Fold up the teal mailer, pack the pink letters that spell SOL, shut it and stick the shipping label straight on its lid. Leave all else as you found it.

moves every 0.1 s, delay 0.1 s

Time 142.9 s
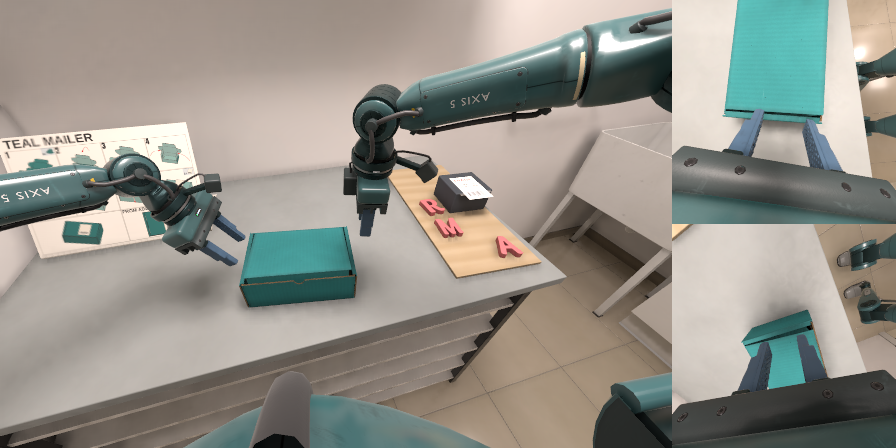C541 R517582348498599510489510401032e582503309 L452593343545588514488522403050e385529276 E491541

R529502515508527506500e528506490 L518497499518528518500e514482513
R529501515508526506500e529511490 L518496499516528518500e516481514
R529502515508526507500e530516490 L518496498514528519500e519482515
R528502516508526508500e528514489 L518496498513528519500
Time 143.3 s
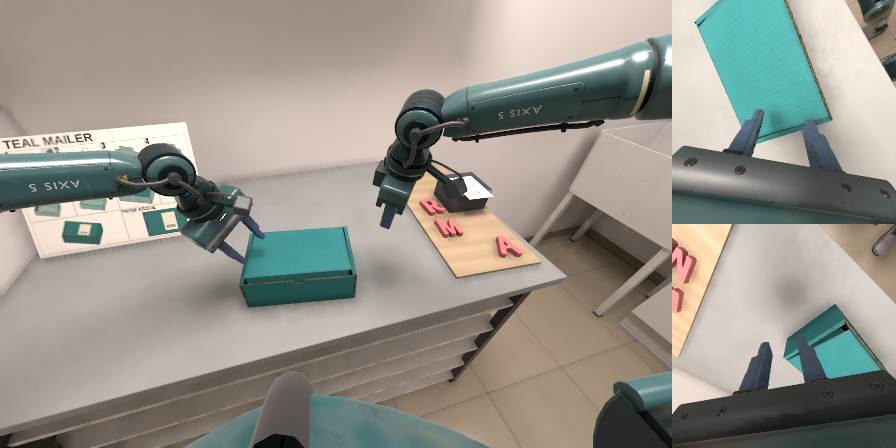C541 R530582355495597524449518416032e595507305 L460591342526594522442533426050e392521282 E491541

R528502515507526509500e527516488 L519495498512529520500
R529502515507525510500e527518487 L519496498510529521500
R529502515507525511500e525516486 L520498498508528521500
R528501515508525512500 L519500498507527521500
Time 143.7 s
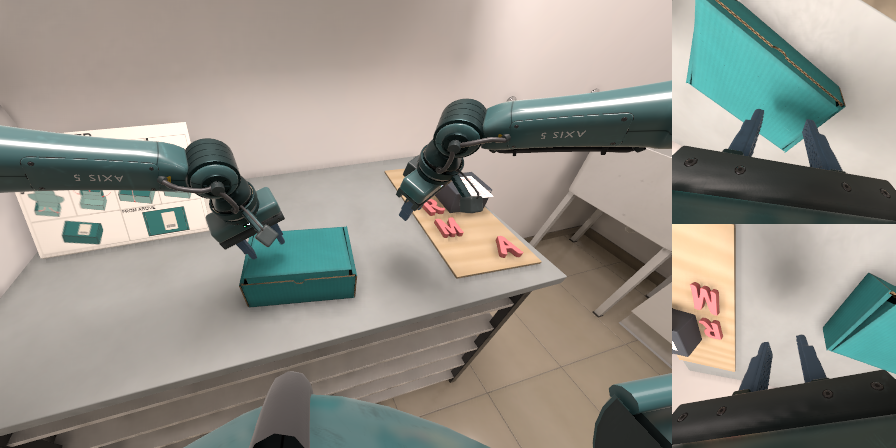C541 R541583361492593536421516440032e604512300 L468590342509595529411521460050e400516287 E491541

R528501515507524512500 L518507498504522517500
R528501515506524513500 L517515498502515511500
R528502516507524514500 L514522499501507506500
R529502515507523515500 L510525500501502502500
